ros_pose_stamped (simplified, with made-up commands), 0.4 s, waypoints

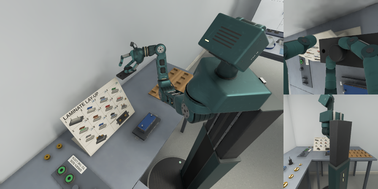R 373 -447 327, 70 0 -71, -71 -1 -70, 38, tips 0 -35 153, 21 12 156, -20 11 155. Base. Camera 331 383 934, -5 -69 -72, -100 8 -1
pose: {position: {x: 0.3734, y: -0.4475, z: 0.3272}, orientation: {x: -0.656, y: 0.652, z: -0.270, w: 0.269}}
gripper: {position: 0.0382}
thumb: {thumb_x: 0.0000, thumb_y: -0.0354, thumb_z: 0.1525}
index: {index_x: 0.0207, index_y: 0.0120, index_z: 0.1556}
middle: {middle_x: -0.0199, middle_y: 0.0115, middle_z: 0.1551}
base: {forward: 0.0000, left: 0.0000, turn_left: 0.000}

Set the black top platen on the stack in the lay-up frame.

pose: {position: {x: 0.3105, y: -0.3358, z: 0.2465}, orientation: {x: -0.671, y: 0.635, z: -0.264, w: 0.277}}
gripper: {position: 0.0233}
thumb: {thumb_x: 0.0000, thumb_y: -0.0346, thumb_z: 0.1522}
index: {index_x: 0.0091, index_y: 0.0052, index_z: 0.1506}
middle: {middle_x: -0.0087, middle_y: 0.0050, middle_z: 0.1506}
base: {forward: -0.0003, left: 0.0000, turn_left: 0.000}
